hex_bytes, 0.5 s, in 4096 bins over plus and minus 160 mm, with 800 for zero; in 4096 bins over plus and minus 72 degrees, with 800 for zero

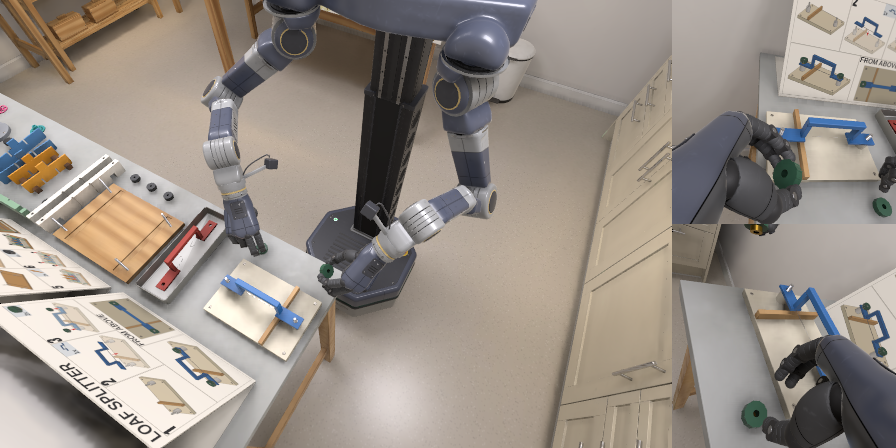R -198 775 455, 5 100 -1, 27 -2 -96, 40, tips 15 19 124, 24 74 125, 6 74 126, -10 40 66, -21 39 59. L -15 705 337, -66 67 35, 32 -17 93, 22, tips 15 -29 124, 23 -65 125, 5 -66 125, -10 -43 56, -22 -42 51. Base. Camera 847, 0 84 55, 100 -1 0

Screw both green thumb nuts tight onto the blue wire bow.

81478C8E18237B678395F800800800800800800800800800800800800800800800800800800800800800EC8800800800800800800800800800800800800800800800800800800
